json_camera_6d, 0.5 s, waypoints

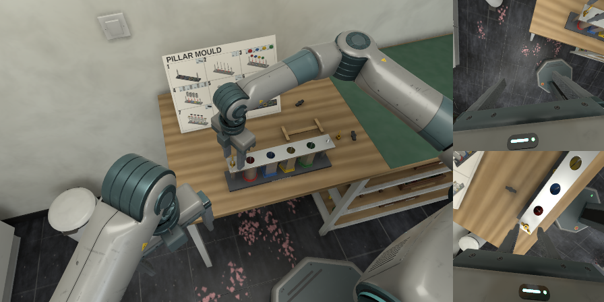R 24 26 875, 5 55 84, 68 60 -43, 49. L -93 189 562, 5 55 83, 79 -53 31, 128. Base. Camera 897, -5 -55 -83
{"right": {"position": [0.024, 0.026, 0.875], "rotation": [0.735, -0.585, 0.343, 0.677, 0.598, -0.430], "gripper": 0.049}, "left": {"position": [-0.093, 0.189, 0.562], "rotation": [-0.615, -0.638, 0.463, 0.787, -0.534, 0.309], "gripper": 0.128}, "base": [0.000, 0.000, 0.000]}

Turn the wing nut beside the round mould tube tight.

{"right": {"position": [0.018, 0.022, 0.878], "rotation": [0.734, -0.585, 0.344, 0.677, 0.596, -0.431], "gripper": 0.040}, "left": {"position": [-0.093, 0.189, 0.562], "rotation": [-0.615, -0.638, 0.464, 0.787, -0.534, 0.308], "gripper": 0.128}, "base": [0.000, 0.000, 0.000]}
